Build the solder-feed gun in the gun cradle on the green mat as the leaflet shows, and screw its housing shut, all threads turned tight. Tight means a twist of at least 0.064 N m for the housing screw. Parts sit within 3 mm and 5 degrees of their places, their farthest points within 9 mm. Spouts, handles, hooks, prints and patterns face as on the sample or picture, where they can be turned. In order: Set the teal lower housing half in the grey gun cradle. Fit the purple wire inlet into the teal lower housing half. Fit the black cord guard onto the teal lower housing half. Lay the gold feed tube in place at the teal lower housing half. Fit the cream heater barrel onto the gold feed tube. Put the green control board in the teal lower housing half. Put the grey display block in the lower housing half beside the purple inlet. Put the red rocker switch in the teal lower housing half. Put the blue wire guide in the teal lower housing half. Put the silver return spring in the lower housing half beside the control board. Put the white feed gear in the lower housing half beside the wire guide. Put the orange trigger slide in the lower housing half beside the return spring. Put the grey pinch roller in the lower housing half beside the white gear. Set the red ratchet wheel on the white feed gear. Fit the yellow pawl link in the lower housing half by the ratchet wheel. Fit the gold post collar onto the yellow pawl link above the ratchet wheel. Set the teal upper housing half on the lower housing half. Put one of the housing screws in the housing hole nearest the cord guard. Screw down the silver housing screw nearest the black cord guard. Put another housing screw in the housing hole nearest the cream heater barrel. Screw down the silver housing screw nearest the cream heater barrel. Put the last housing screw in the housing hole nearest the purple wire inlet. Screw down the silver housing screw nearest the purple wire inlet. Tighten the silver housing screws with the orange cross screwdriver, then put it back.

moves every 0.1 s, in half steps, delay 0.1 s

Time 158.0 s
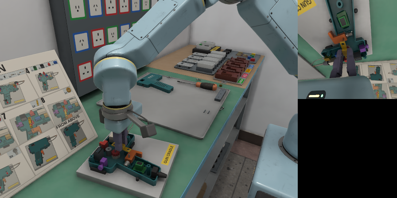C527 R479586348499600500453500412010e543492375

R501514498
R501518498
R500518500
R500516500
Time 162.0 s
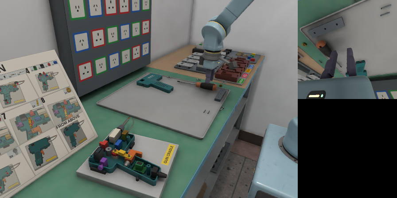C527 R560582452500600501441500419026e602472415

R579504600501504498500
R571524591500504500500
R562546578e531538562
R540552552e519536555
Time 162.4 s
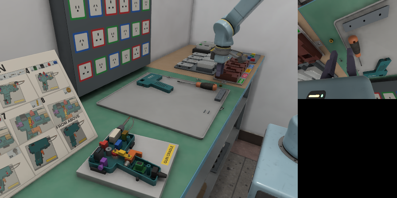C527 R577586473500600500439500421026e610478427

R520546526e507528537
R504526507
R502510501
hold
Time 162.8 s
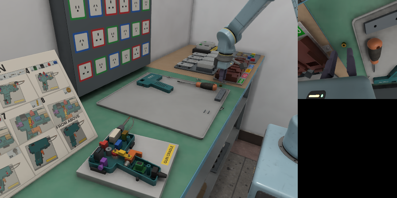C527 R581594479500600500439500421026e610482432

hold
R500506500
R500514500500502500500
R499524502500504500500
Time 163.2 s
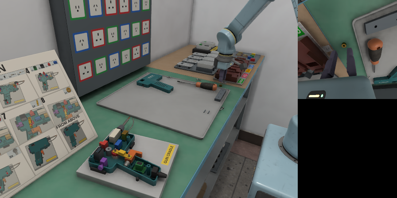C527 R581595478500600500438501421026e610483433

R499530502
R501528502
R503518503
R501508502
